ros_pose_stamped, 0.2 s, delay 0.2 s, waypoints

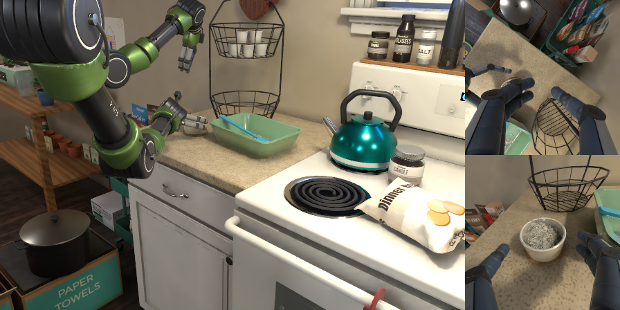R 732 232 965, 87 24 -43, 26 -97 0, 105, tips 0 -62 145, 12 61 147, -12 61 147. L 804 315 1145, 4 32 -95, 87 46 19, 26, tips 0 22 145, 12 -21 147, -12 -21 147. Camera -168 -792 1406, 68 62 -39, 67 -74 1
right_pose: {position: {x: 0.7324, y: 0.2320, z: 0.9655}, orientation: {x: -0.837, y: -0.112, z: -0.531, w: 0.070}}
right_gripper: {position: 0.1054}
right_thumb: {thumb_x: 0.0000, thumb_y: -0.0618, thumb_z: 0.1452}
right_index: {index_x: 0.0115, index_y: 0.0608, index_z: 0.1469}
right_middle: {middle_x: -0.0115, middle_y: 0.0607, middle_z: 0.1467}
left_pose: {position: {x: 0.8037, y: 0.3150, z: 1.1446}, orientation: {x: -0.498, y: -0.852, z: -0.149, w: 0.065}}
left_gripper: {position: 0.0258}
left_thumb: {thumb_x: 0.0000, thumb_y: 0.0219, thumb_z: 0.1455}
left_index: {index_x: 0.0115, index_y: -0.0207, index_z: 0.1470}
left_middle: {middle_x: -0.0115, middle_y: -0.0212, middle_z: 0.1468}

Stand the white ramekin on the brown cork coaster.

right_pose: {position: {x: 0.6824, y: 0.2180, z: 1.0268}, orientation: {x: -0.835, y: -0.109, z: -0.535, w: 0.073}}
right_gripper: {position: 0.1064}
right_thumb: {thumb_x: 0.0000, thumb_y: -0.0630, thumb_z: 0.1450}
right_index: {index_x: 0.0115, index_y: 0.0611, index_z: 0.1469}
right_middle: {middle_x: -0.0115, middle_y: 0.0611, middle_z: 0.1466}
left_pose: {position: {x: 0.8037, y: 0.3150, z: 1.1446}, orientation: {x: -0.498, y: -0.851, z: -0.152, w: 0.063}}
left_thumb: {thumb_x: 0.0000, thumb_y: 0.0220, thumb_z: 0.1454}
left_index: {index_x: 0.0115, index_y: -0.0206, index_z: 0.1470}
left_middle: {middle_x: -0.0115, middle_y: -0.0214, middle_z: 0.1467}
